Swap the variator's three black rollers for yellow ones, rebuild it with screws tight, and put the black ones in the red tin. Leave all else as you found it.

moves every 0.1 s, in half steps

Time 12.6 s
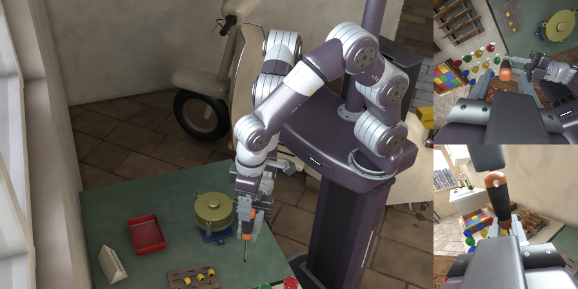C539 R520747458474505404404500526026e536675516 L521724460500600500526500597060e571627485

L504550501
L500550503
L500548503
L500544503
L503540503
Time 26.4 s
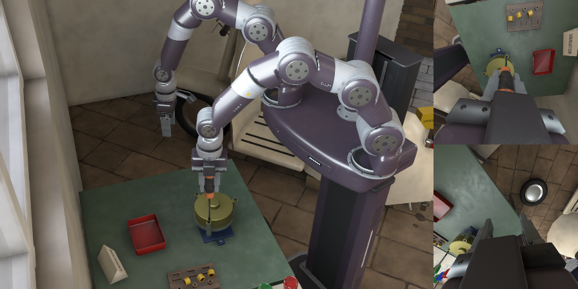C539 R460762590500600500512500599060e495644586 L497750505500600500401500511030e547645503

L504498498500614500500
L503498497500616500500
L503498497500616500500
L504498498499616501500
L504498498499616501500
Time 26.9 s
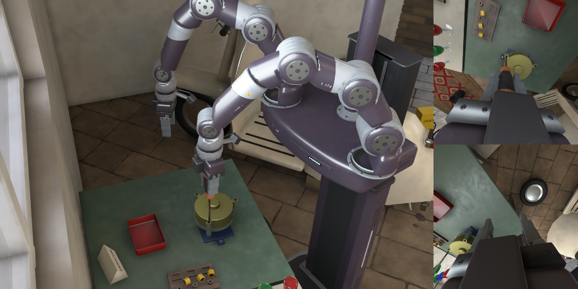C539 R460762590500600500512500599060e495644586 L497750505500600500466500594030e548645503

L501498499500616500500
L501498499500616500500
L501498499499616501500
L501498499499614501500
L503498500500616500500
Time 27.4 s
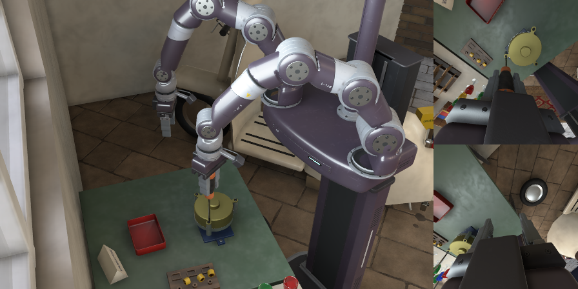C539 R460762590500600500512500599060e495644586 L497750504500600500569500572030e547645503

L503498500500616500500
L501498499500616503500
L501498499500616503500
L503498500499608501500
L501498501500566500500
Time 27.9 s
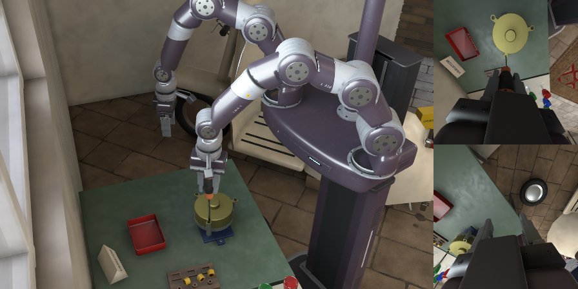C539 R460762590500600500512500599060e495644586 L497750504500600500597500477030e547645503

L503498500500522500500
hold
hold
L501500501
L499502501
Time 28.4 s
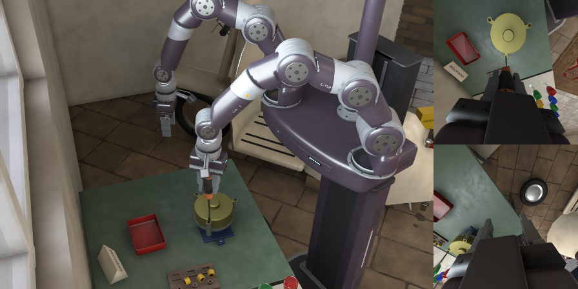C539 R460762590500600500512500599060e495644586 L497750505500600500596500474030e547645503

L500506500
L503508500500496500500
L503506500500470500500
L504502498500442500500
L504502498500414500500
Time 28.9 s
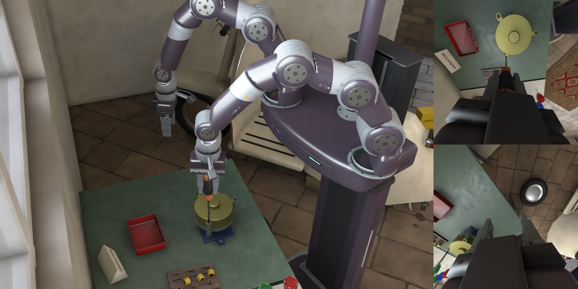C539 R460762590500600500512500599060e495644586 L496752505500600500600500504030e546646503

L503502497500392500500
L504502498500384500500
L506502497500384500500
L506502497500384500500
L506502497500382500500
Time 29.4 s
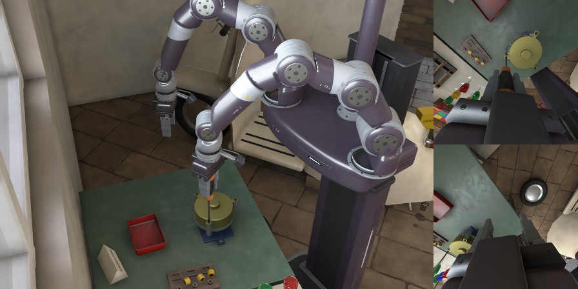C539 R460762590500600500512500599060e495644586 L497751504500600500542500591030e546646503

L504500498500382500500
L506500500500384500500
L506500500500384500500
L506500500501384499500
L504500498501384499500
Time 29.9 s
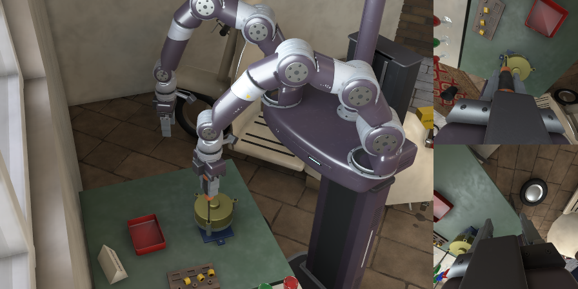C539 R460762590500600500512500599060e495644586 L497751505499600500437500577030e547646503

L504500501501384499500
L504500501501384499500
L504500501501384499500
L504500501501382499500
L504500501501384499500
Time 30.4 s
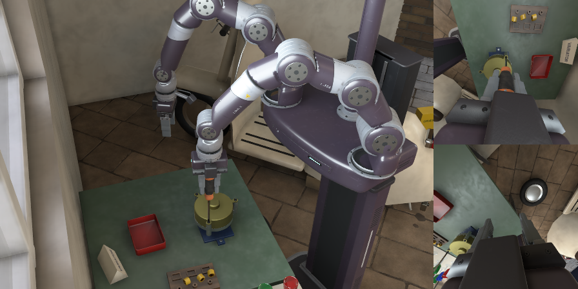C539 R460762590500600500512500599060e495644586 L497751505499600499403499477030e547646503

L503500500501384499500
L503500500501384499500
L503500500501384499500
L503500500501392499500
L503500500501434499500
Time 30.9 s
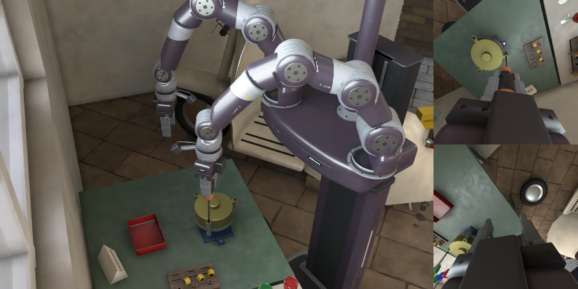C539 R460762590500600500512500599060e495644586 L497751505500600500470500405030e547646503

L503500500500478500500
L504500501500496500500
hold
hold
L503492500
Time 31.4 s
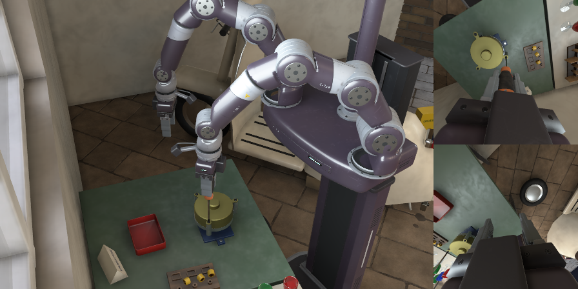C539 R460762590500600500512500599060e495644586 L497751505500600499475499403030e547646503

L503486500501506499500
L503486500501530499500
L504494498500558500500
L504498498500586503500
L504498498500606503500
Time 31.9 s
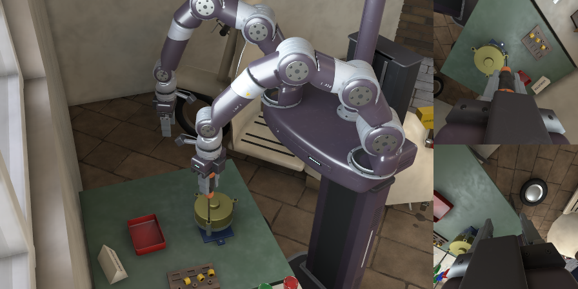C539 R460762590500600500512500599060e495644586 L497750505500600500429500429030e547645503

L504498498500614500500
L504498498500616500500
L504498498500616500500
L504498498499616501500
L503496497499614501500
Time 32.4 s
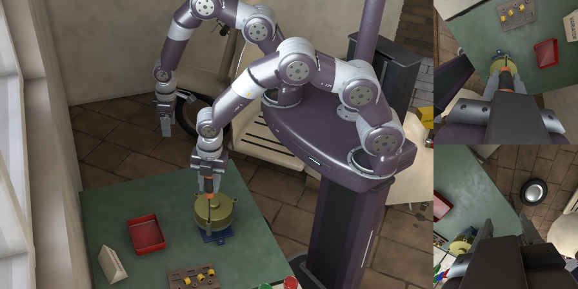C539 R460762590500600500512500599060e495644586 L497750505500600499405500532030e548645503

L503496497500614500500
L501498499500616500500
L501498499500616500500
L501498499500616500500
L501498499499616501500
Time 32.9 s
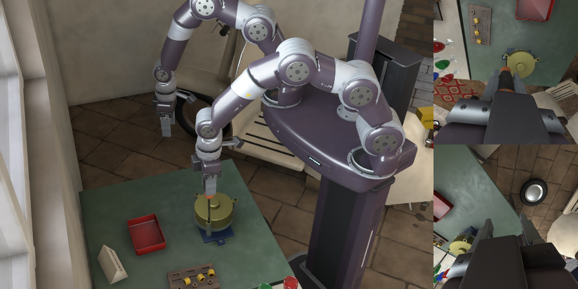C539 R460762590500600500512500599060e495644586 L497750504500600500486500599030e547645503

L501498499500616503500
L503498500500616500500
L503498500499616501500
L501498499499616501500
L501498499500616500500
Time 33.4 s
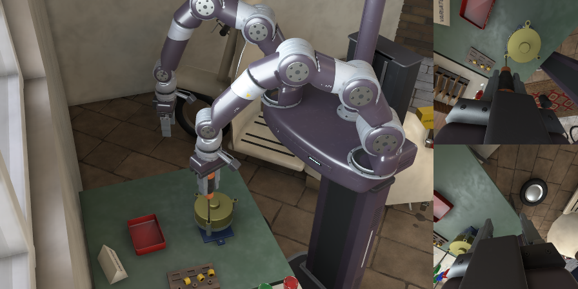C539 R460762590500600500512500599060e495644586 L497750504500600500583500556030e547645503

L501498501500616500500
L501498501499616501500
L503498500500606503500
L503496500501566501500
L503496500500522500500
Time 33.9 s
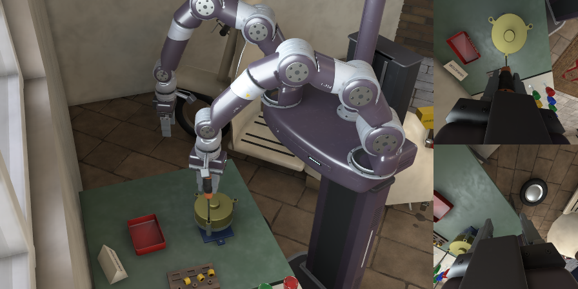C539 R460762590500600500512500599060e495644586 L496750505500600501597500475030e547646503

hold
hold
L503502500
L503506500
L503508500
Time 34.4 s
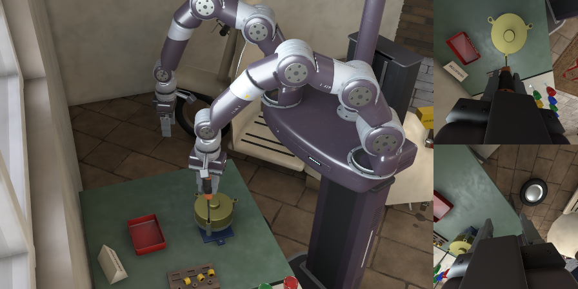C539 R460762590500600500512500599060e495644586 L496751505501600500597500475030e547646503

L504510498500496500500
L504506498500472500500
L504504498500442500500
L504504498500414500500
L504502498500392500500
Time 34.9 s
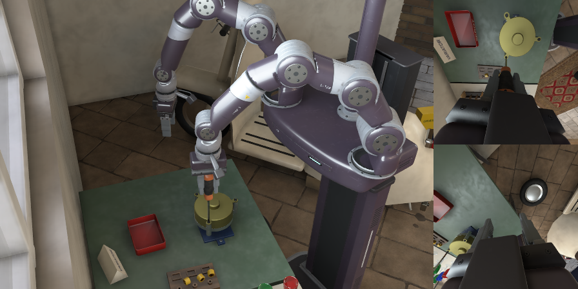C539 R460762590500600500512500599060e495644586 L496751505500600500597500525030e546647503

L506502497500384500500
L506502497500384500500
L506502497501382499500
L506502500501382499500
L506502500500384500500
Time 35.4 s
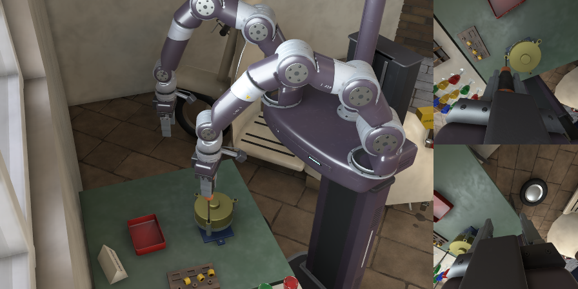C539 R460762590500600500512500599060e495644586 L497751504499600500520500598030e547646503

L506502500500384500500
L506502500501382499500
L506502500501382499500
L506502500501382499500
L506502500501384499500
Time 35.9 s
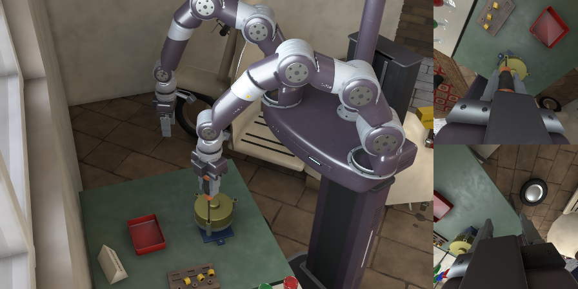C539 R460762590500600500512500599060e495644586 L497751505499600500421500561030e547646503

L504502501501384499500
L506502503501382499500
L504502501501382499500
L504502501501384499500
L504502501501384499500
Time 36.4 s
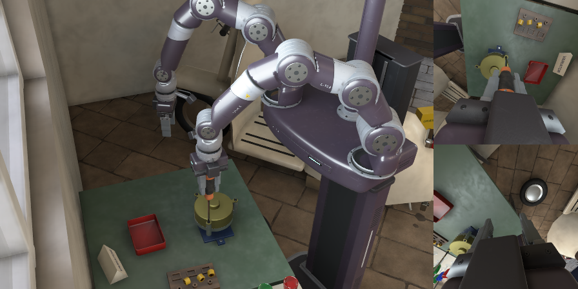C539 R460762590500600500512500599060e495644586 L497751505500600499410500457030e547646503

L504502501501382499500
L503502500501382499500
L503502500501390499500
L503502500501432499500
L504502501500476500500
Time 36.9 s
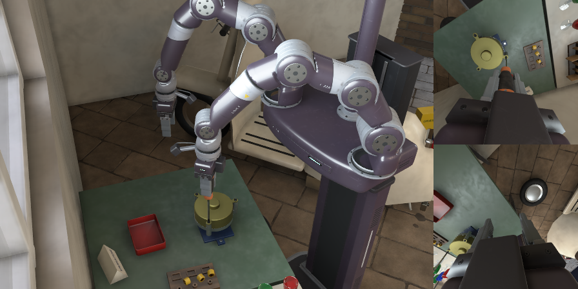C539 R460762590500600500512500599060e495644586 L496751505501600499473499404030e546647503

hold
hold
L504494498503500500500
L504488498503504500500
L503488500501528499500
